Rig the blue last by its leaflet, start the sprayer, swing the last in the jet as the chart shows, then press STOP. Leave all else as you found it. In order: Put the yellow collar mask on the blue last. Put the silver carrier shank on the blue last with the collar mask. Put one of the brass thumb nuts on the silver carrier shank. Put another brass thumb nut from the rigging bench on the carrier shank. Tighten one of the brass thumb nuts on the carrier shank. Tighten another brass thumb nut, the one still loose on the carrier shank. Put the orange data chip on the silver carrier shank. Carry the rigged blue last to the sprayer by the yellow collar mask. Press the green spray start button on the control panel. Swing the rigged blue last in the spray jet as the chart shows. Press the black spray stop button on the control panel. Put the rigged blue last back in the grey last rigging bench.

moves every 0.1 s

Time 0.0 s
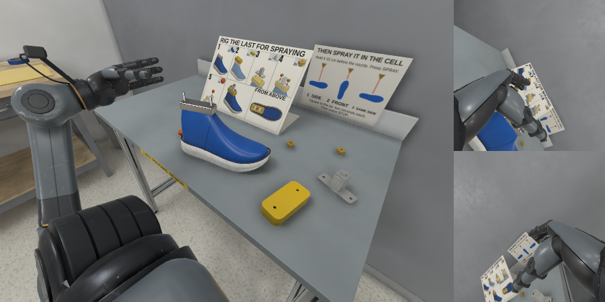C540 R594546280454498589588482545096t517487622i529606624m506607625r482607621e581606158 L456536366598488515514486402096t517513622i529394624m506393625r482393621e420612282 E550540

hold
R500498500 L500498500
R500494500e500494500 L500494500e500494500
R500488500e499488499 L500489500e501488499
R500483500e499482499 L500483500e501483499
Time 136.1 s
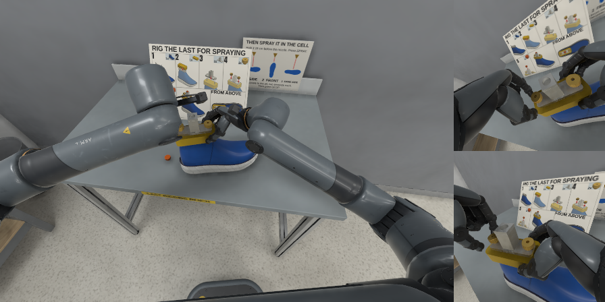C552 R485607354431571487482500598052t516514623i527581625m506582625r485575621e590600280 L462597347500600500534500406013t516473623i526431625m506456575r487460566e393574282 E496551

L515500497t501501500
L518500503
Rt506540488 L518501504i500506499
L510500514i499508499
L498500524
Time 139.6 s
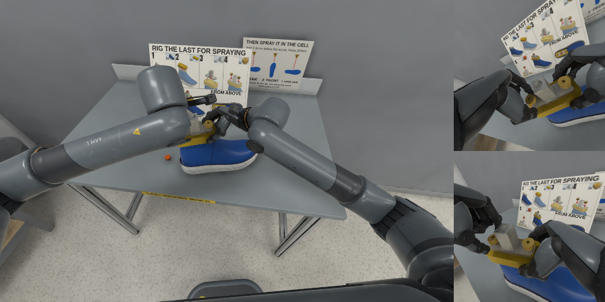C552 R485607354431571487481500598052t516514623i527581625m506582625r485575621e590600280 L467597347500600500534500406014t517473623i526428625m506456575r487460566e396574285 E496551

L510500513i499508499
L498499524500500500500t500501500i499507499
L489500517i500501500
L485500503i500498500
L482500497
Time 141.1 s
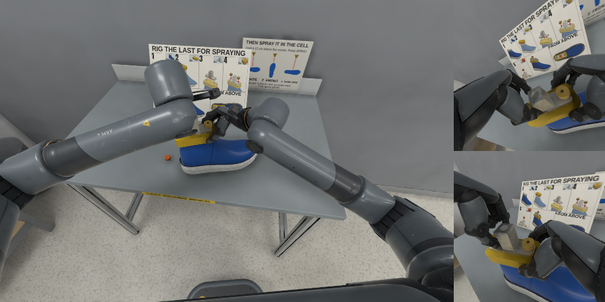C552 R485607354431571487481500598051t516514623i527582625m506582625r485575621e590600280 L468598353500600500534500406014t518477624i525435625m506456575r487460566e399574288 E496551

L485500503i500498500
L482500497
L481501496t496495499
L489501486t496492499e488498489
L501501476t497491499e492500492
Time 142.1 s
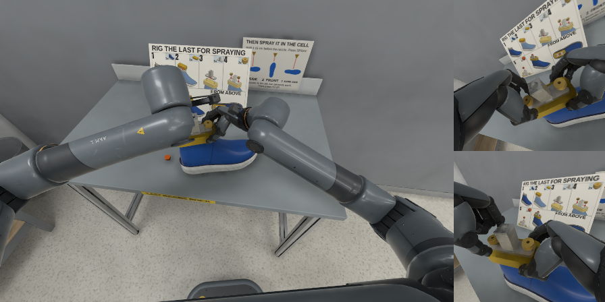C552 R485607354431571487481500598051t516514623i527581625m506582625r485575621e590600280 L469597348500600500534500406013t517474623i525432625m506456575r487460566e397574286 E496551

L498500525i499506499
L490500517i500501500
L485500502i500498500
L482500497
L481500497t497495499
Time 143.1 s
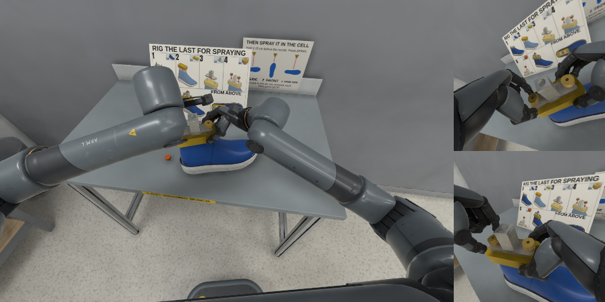C552 R486607354431571487482500598051t516514623i527581625m506582625r485575621e590600280 L466597347500600500534501406014t516473623i526428625m506456575r487460566e395574284 E496551

L518501503t501502500i500506499
Rt507540489 L509501513i499508499
L498499524
L490499517i500501500
L486500503i500498500
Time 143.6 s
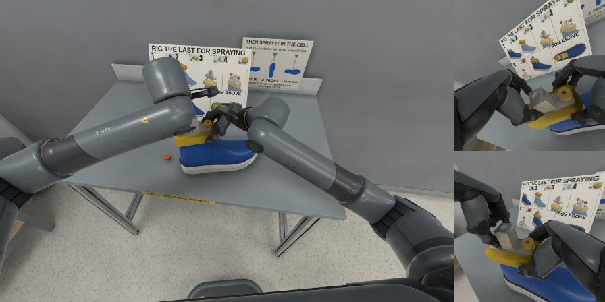C552 R485607354431571487481500598052t518514623i527582625m506582625r485575621e589600280 L467597354500600500533500406015t519478624i525435625m506456575r487460566e398574287 E496551

L482500497t498497500
L481500496t496496500
L489501486t496493499e487497488
Rt503539489 L501501476t498492499
L511500483t500497499
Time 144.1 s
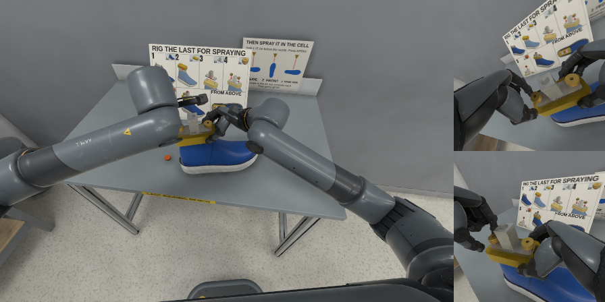C552 R485607354431571487482500598052t517514624i527581625m506582625r485575621e590600280 L463598347500600500534500406013t516473623i526430625m506456575r487460566e393573282 E496551

L515500497t501501500
L518500503i500504500
L518500503i500507499
L509500513i499508499
L498500525i499507499
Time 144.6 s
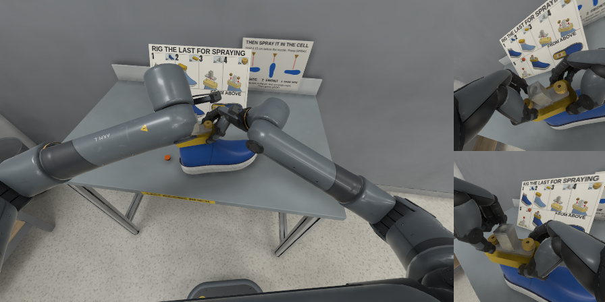C552 R485607354431571487481500598052t516514624i527581625m506582625r485575621e589600280 L468598351499600500534500406012t517474623i525434625m506456575r487460566e398574287 E496551

L490500517i500501500
L486500502i500498500
L482500497
L481500497t497495499
L489500486t497493499e488498489
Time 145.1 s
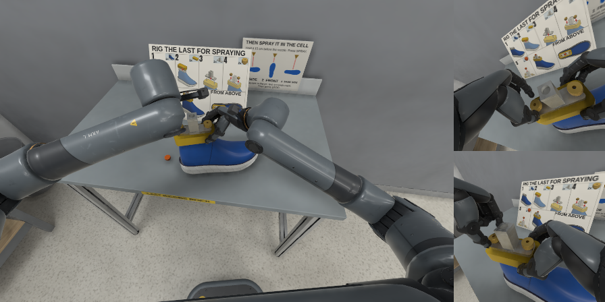C552 R485607355431571487482500598052t518514624i527582625m506582625r485575621e590600280 L462597352500600500534500406017t517478624i525433625m506456575r487460566e395574284 E496551

L501500476t498491499e491500491
L510501483t500497500
L514500498t501500500
L518500503t501502500
L518501501i499507499
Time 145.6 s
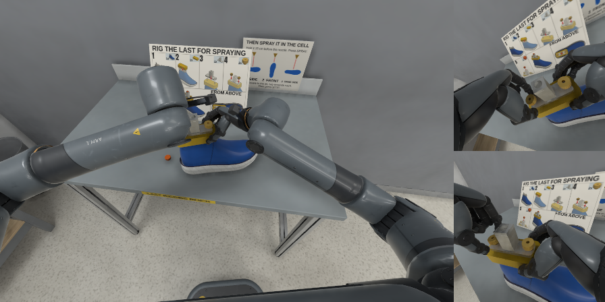C552 R485607354431571487481500598052t516513624i527581625m506582625r485575621e590600280 L467597347500600500534500406015t517474623i526428625m506456575r487460566e396574285 E496551

L505501504i499508499
L490499509i499508499
L487499508
hold
Li500499500
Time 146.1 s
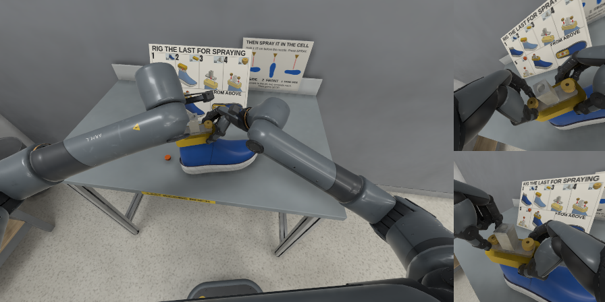C552 R485607354431571487481500598052t517514624i527581625m506582625r485575621e590600280 L465598350500600500534500406012t517475623i525436625m506456575r487460566e396574285 E496551

hold
Li500498500
Li500498500
L501500502
L506500510
L508500516500499499500
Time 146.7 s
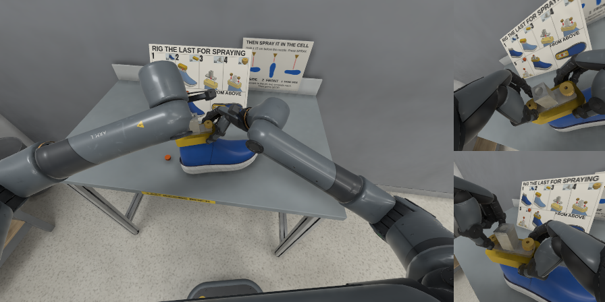C552 R485607355431571487482500598052t517514624i527581625m506582625r485575621e590600280 L467597353500600500534500406016t516478624i525433625m506456575r487460566e397574286 E496551

L500500509
L490501499500500500500t501495500
L483501497t500493499
L481501497t498492499
Rt503540488 L489500487t498490499e488497489
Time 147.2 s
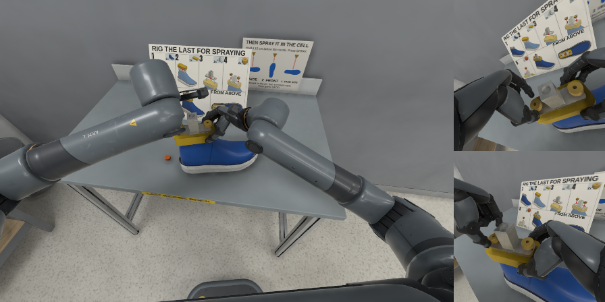C552 R485607355431571487482500598052t518514624i527582625m506582625r485575621e590600280 L462598352500600500534500406016t517477624i525433625m506456575r487460566e395574284 E496551

L501500476t499490499e491499491
L510500483t500497499
L514500497t500502500i500501500
L518501503
L519501503t500503500i499507499
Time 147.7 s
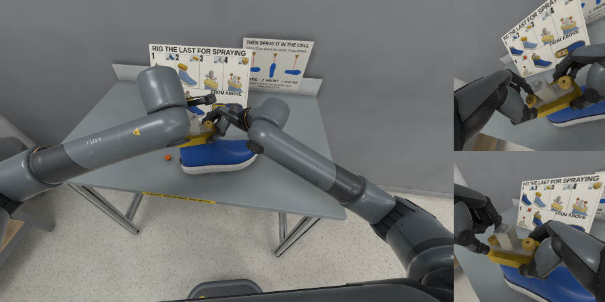C552 R485607354431571487482500598052t516514624i527581625m506582625r485575621e590600280 L467598347500600500534500406014t517473623i526428626m506456575r487460566e396574284 E496551

L510500514t500502500i499508499
L498499524i499507499
L489500517i500501500
L485500502i500498500
L482500497t499496500
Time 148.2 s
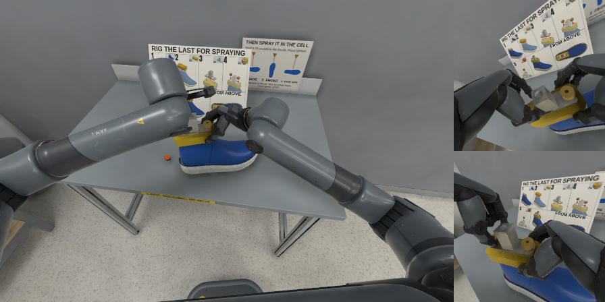C552 R485607354431571487482500598052t517514624i527582625m506582625r485575621e589600280 L465598353500600500534499406018t519480624i525434625m506456575r487460566e397574286 E496551

L481501497
L489501487t497492499
L501501476t498490499e491500491
L511500483t499496499
L515500498t501500500i500501500
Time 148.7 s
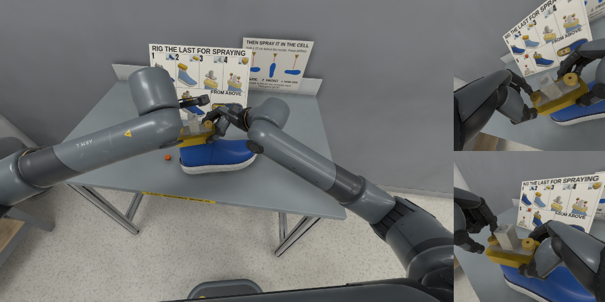C552 R485607354431571487482500598051t516514624i527581625m506582625r485575621e590600280 L464598347500600500534500406013t516472623i526428625m506456575r487460566e393573283 E496551

L518500503t501502500
L518500503i500507499
L509500514i499508499
L498500525i499507499
L490500517i500501500
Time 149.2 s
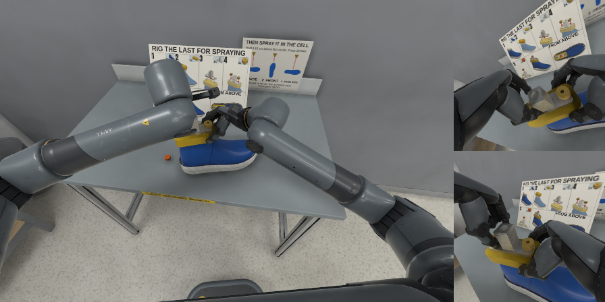C552 R485607354431571487481500598052t516514624i527582625m506582625r485575621e590600280 L468598354500600499534499406015t517477624i525436625m506456575r487460566e399574288 E496551

L486500502i500498500
L482500497
L481500496t496494499
L489500486t496492499e488498489
L501500476t498490499e491500491
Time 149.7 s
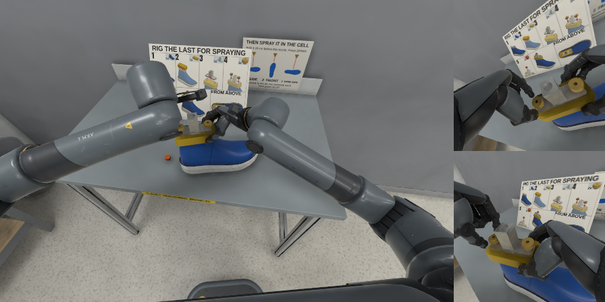C552 R485607354431571487482500598052t517514624i527582625m506582625r485575621e590600280 L462597349500600500534500406013t516475623i525433625m506456575r487460566e394573283 E496551

L510501484t500497499
L515500498t501501500i500501500
L519501503
L519501503i500506499
L509500514i499508499
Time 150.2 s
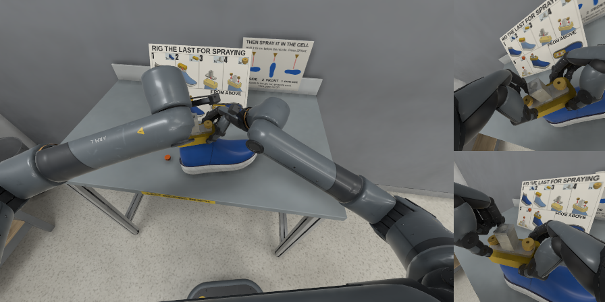C552 R485607354431571487481500598052t516514624i527581625m506582625r485575621e590600280 L469598348500600500534500406013t517474623i525432625m506456575r487460566e397574286 E496551

L497499525i499506499
L489500517i500501500
L486500502i500498500
L482500497
L481500497t497494499
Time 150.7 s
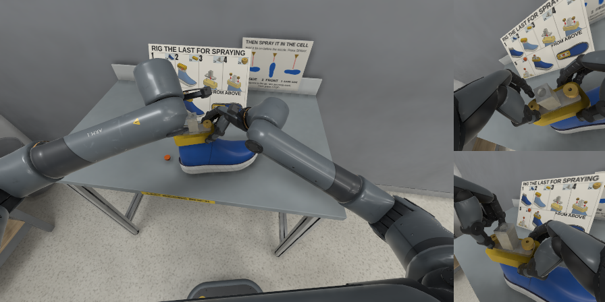C552 R485607355431571487482500598052t518514624i527582625m506582625r485575621e589600280 L463597353500600500534499406020t519481624i525433625m506456575r487460566e396573285 E496551

L489500486t497491499e488497489
L501500476t498490499e491499491
L511501483t500496499
L515500498t500501500
L519500503i500504500
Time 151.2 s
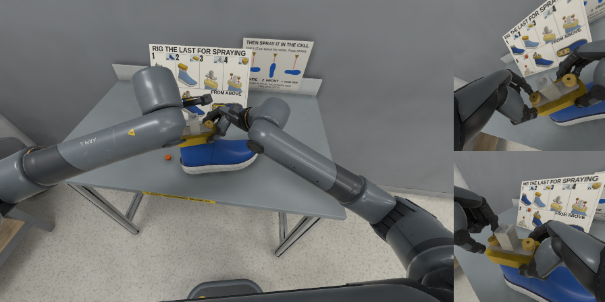C552 R486607354431571487482500598052t516514624i527581625m506582625r485575621e590600280 L465597347500600500535500406014t516473623i526427625m506456575r487460566e394573284 E496551

L519501502i499506500
L504501505i499508499
L489499510i499508498
L487499508
hold
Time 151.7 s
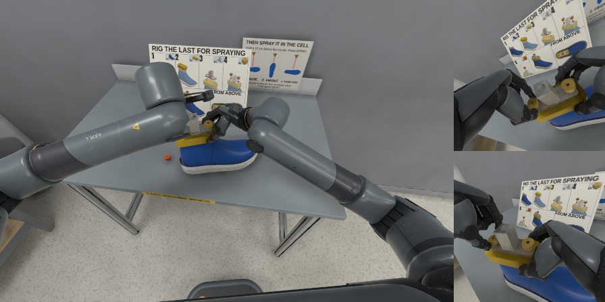C552 R486607354431571487482500598052t516514624i527581625m506582625r485575621e590600280 L465598350500600500534500406012t516475623i525436624m506456575r487460566e396573285 E496551

Li500498500
Li500497501
Lt501500500
hold
L500500501500499500500t501497500i500502500
L500501500500497500500t500495500i499505500
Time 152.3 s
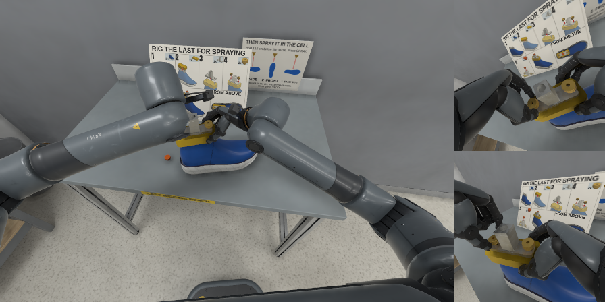C552 R485607354431571487482500598052t516514624i527581625m506582625r485575621e590600280 L465598350500600500535500406013t517474624i525434625m506456575r487460566e396573285 E496551

L501502500501495500500t500499500
L501502500501496500500i500505500
Lt501494498i500505498
Lt502481495i499516494m500500498r500500498
Lt503470490i498525488m500500497r500500497
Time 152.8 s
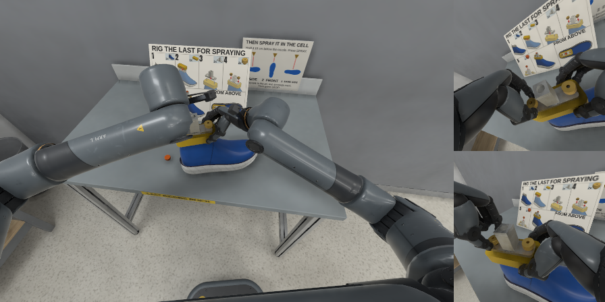C552 R485607354431571487482500598052t516514624i527581625m506582625r485575621e590600280 L465598350500600501539501408008t516472623i525438624m506456574r487460566e397574286 E496551

Lt504469488i498527487
Li498528486m500500497r500500497
Lt506470488m500500497r500500497
Lm500500497
Rt506540488 Lm500500497r500500497
hold
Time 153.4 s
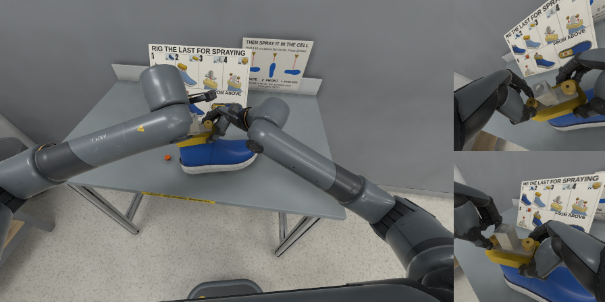C552 R485607354431571487482500598052t516514624i527581625m506582625r485575621e589600280 L465598350500600501539501408006t514470623i525438624m506456569r487460561e397574286 E496551

Lm500500497r500499497
L499500500500503500500
L499500500500506500500m500500497r500499498
L499500500500507500500
L499500500500507500500
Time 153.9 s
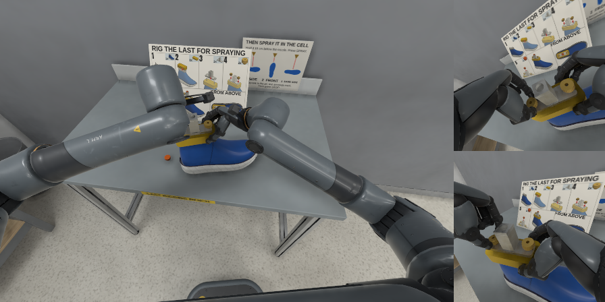C552 R485607354431571487482500598052t517514624i527581625m506582625r485575621e590600280 L465598350500600501533501406007t515470623i525438624m506456565r487459557e395574284 E496551

L499500500499507500500t507471488m500499499r500499499
L499500500499508500500
L499500500500508500500
L500500500500507500500
L500500501500507500500
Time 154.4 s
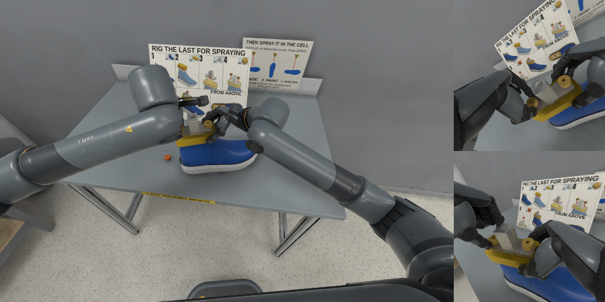C552 R485607354431571487482500598052t517514624i527581625m506582625r485575621e590600280 L465598350500600500520500402007t516471623i525438624m506455564r486458557e393573282 E496551

L500500501500507499500
L500500500500505499500
L500500500500504500500
L500500500500503500500
R500500500 L500500500500499500500
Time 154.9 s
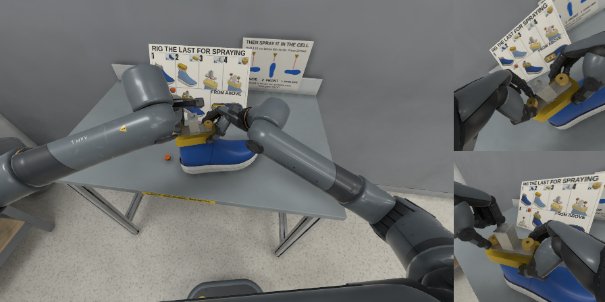C552 R485607354431571487482500598052t517514624i527581625m506582625r485575621e590600280 L465598350500600500512500401007t516471623i525438624m506455564r486458557e391572281 E496551

hold
hold
hold
hold
L500500500500503500500
L500500500500506500500
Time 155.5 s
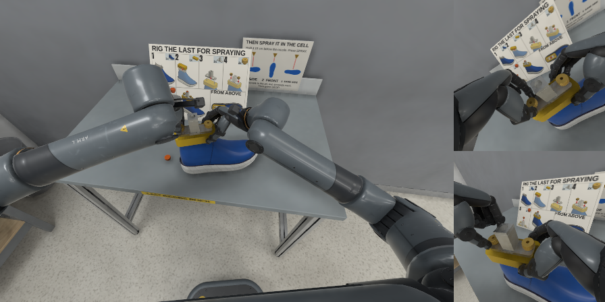C552 R485607354431571487482500598052t517514624i527581625m506582625r485575621e590600280 L465598350500600501512500401007t516471623i525438624m506455564r486458557e391573281 E496551

L500500500500508500500
L500500500500508500500
L500500500500507500500
L500500501500507500500
L500500501500506500500
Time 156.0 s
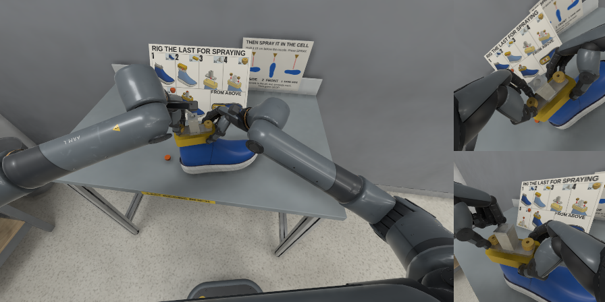C552 R485607354431571487482500598052t517514624i527581625m506582625r485575621e590600280 L465598350500600501499501400008t517471623i525438624m506455564r486458557e389572279 E496551

L500500500500498500500
hold
hold
hold
hold
L500500500500503500500
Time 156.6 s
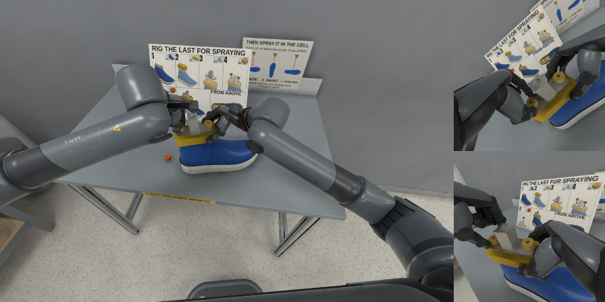C552 R485607354431571487482500598052t517514624i527581625m506582625r485575621e590600280 L465598350500600501501501400007t516471623i525438624m506455564r486458557e389572279 E496551

L500500500500506500500
L500500500500507500500
L500500500500508500500
L500500500500508500500
L500500500500507500500
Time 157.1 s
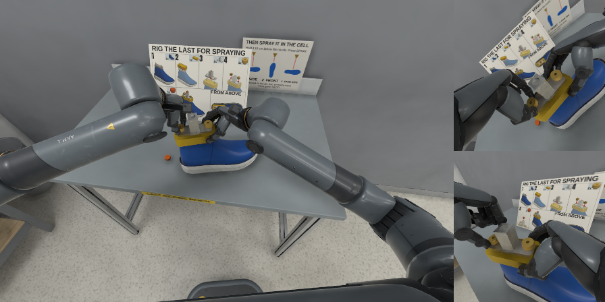C552 R485607354431571487482500598052t517514624i527581625m506582625r485575621e590600280 L465598351500600501489501401008t517471623i525438624m506455564r486458557e388571277 E496551

L500500500500507500500
L501500500500507500500
L501500500500505500500
hold
hold
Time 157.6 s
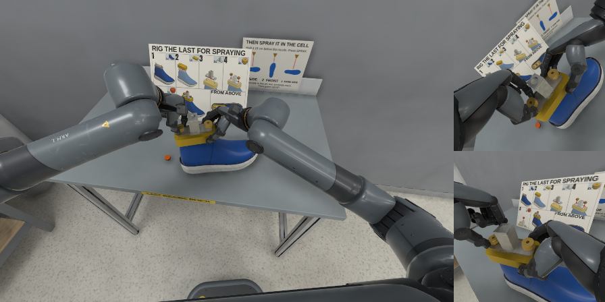C552 R485607354431571487482500598052t517514624i527581625m506582625r485575621e590600280 L465598351500600501481501402008t517471623i525438624m506455564r486458557e387571276 E496551

Lt503477492i498522490
Lt501492498i499508498
Lt500501500i500499500
Lt500501500i500499500
Lt500501500i500498500
Lt500502500i500498500
Lt500505500i500495500m500500502r500501502
Lt500505500i501495500m500501505r500501505
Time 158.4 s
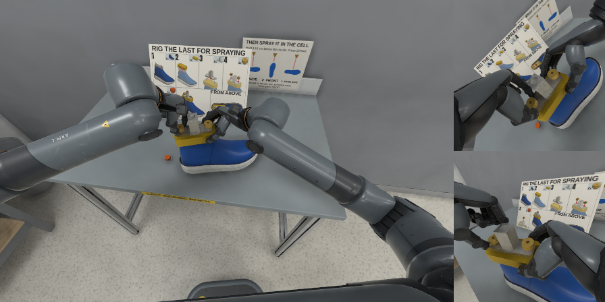C552 R485607354431571487482500598052t517514624i527581625m506582625r485575621e590600280 L465598351500600501480501402015t517476623i525433625m506455565r487458557e387571276 E496551

Lt500503500m500500506r500502506
Lm500500506r500502506
Lm500500506r500501505
Lr500500504
Lm500501503
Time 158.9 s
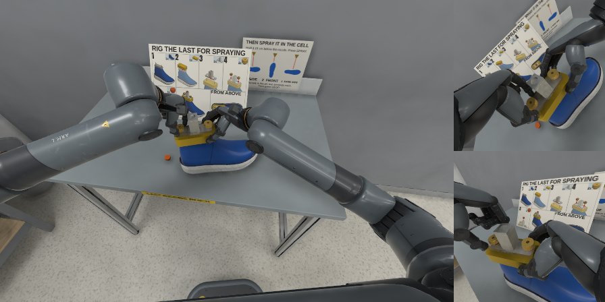C552 R485607354431571487482500598052t517514624i527581625m506582625r485575621e590600280 L465598351500600501480501402018t517478623i526430625m506456574r487460566e387571276 E496551

hold
Lm500500501
L499496500t499503500i500497500
L496480501500501500500i500496500
L490466504500503500500t500503500
L476473510499507500500
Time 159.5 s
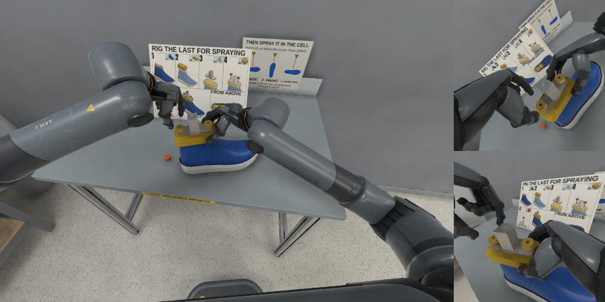C552 R485607354431571487482500598052t517514624i527581625m506582625r485575621e590600280 L462589352500600501477501403023t517481623i526426625m506456575r487460566e386567276 E496551

L463491516499512500500
L460513517499513499500
L466529514500511499500
L478541510500508500500
L488548507500505500500e499513491
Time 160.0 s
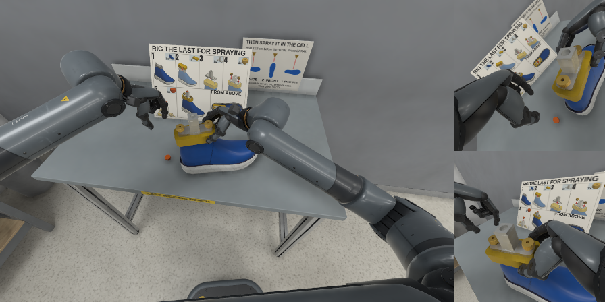C552 R486607354431571487482500598052t517514624i527581625m506582625r485575621e590600280 L446601359500600499459500409023t517481623i526426625m506456575r487460566e381567268 E496551

L493551505500504500500e501515493
L493551504500504500500e502516494
L493551504501504500500
L493550504501503500500
L496546503500502500500
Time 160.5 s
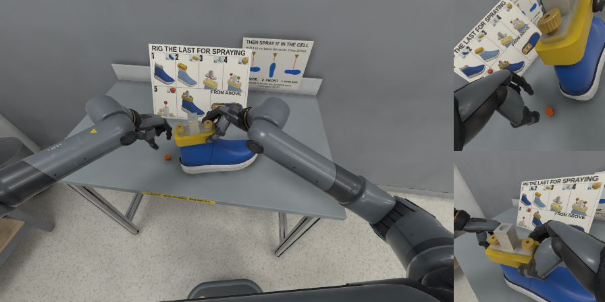C552 R485607354431571487482500598052t517514624i527581625m506582625r485575621e590600280 L442629362501600500453500412023t517481623i526426625m506456575r487460566e382576265 E496551

L498538501
L500522500
hold
L500500500
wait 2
L500501499
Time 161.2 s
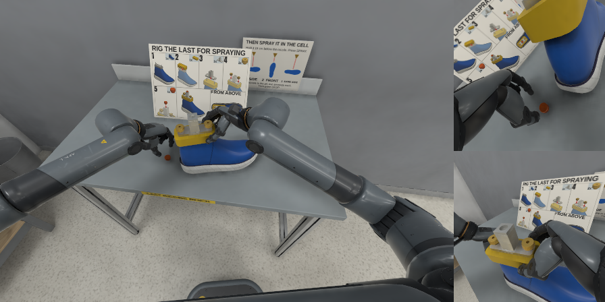C552 R485607354431571487482500598052t517514624i527581625m506582625r485575621e590600280 L442636362501600500452500412023t517481623i526426625m506456575r487460566e384580264 E496551

L501502498
L501504497
L502505497
L502505497
L501504497
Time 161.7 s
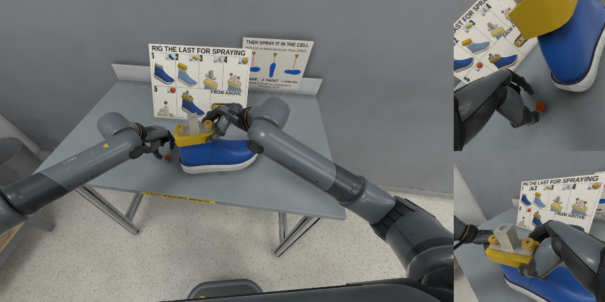C552 R485607354431571487482500598052t517514624i527581625m506582625r485575621e590600280 L443639361501600500452500412023t517481623i526426625m506456575r487460566e384581264 E496551

L501505497
L501505497
L501505497
L501505498
L501505499
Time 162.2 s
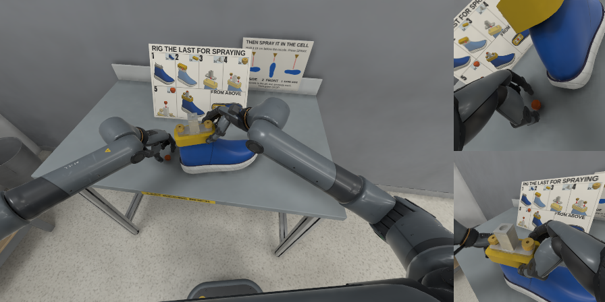C552 R485607354431571487482500598052t517514624i527581625m506582625r485575621e590600280 L443642359501600500452500412023t517481623i526426625m506456575r487460566e384583263 E496551

L500505500
L500506500
L500506500
L500506500
L500505500
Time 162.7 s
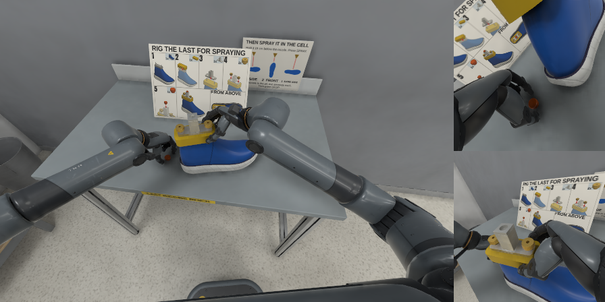C552 R485607354431571487482500598052t517514624i527581625m506582625r485575621e590600280 L443645359501600500452500412023t517481623i526426625m506456575r487460566e385584263 E496551

L500505500
L500506500
L500500500
hold
L500500500i500499500
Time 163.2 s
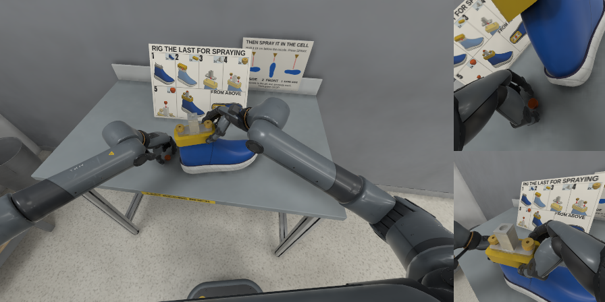C552 R485607354431571487482500598052t517514624i527581625m506582625r485575621e590600280 L443645360501600500452500412024t517481623i526426625m506456575r487460566e385584263 E496551

hold
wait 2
L499499499t500499500
L499498499t500495500i500504500
hold
Li500504500
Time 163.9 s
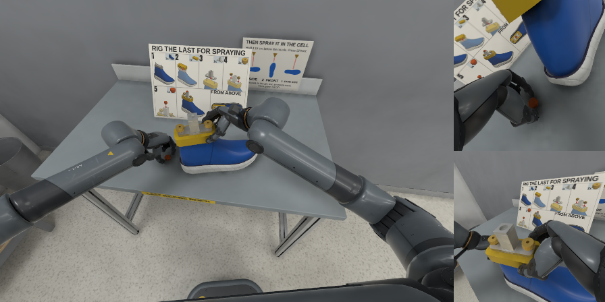C552 R485607354431571487482500598052t517514624i527581625m506582625r485575621e590600280 L443644359501600500452500412018t517477623i526429625m506456575r487460566e385584262 E496551

Lt500497500i500504500
Lt500497500i500504500
Lt500497500i500504500
Lt500497500i500504500
Lt500496500i500504500
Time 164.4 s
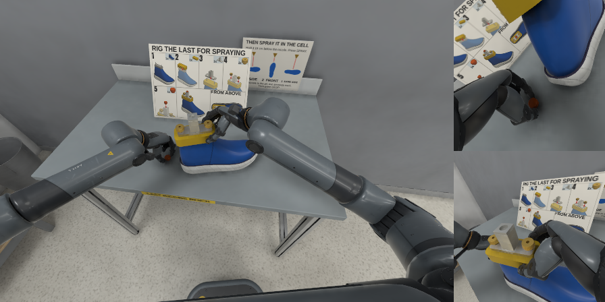C552 R485607354431571487482500598052t517514624i527581625m506582625r485575621e590600280 L443644359501600500452500412012t517474623i525435625m506456575r487460566e385584262 E496551

Li500504500
Rt504540488i498475495 Lt500496500i500504500
Lt500499500i500502500
Lt500496499i499505498m500500499r500500499
Lt501492498i500509497m500500497r500500497
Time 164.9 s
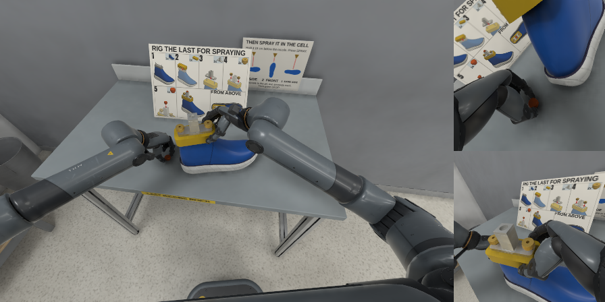C552 R485607354431571487482500598052t517514624i527581625m506582625r485575621e590600280 L443644359501600500452500412009t517472624i525437625m506456574r487460566e385584262 E496551

Lt501490497i499509497
Lt501489497i499509497m500500497r500500497
L500496500t502487497i499512496m500500497r500500497
L500478500t503481494i498519493m500500497
L501458500t504478493i498521491m500500497r500500497
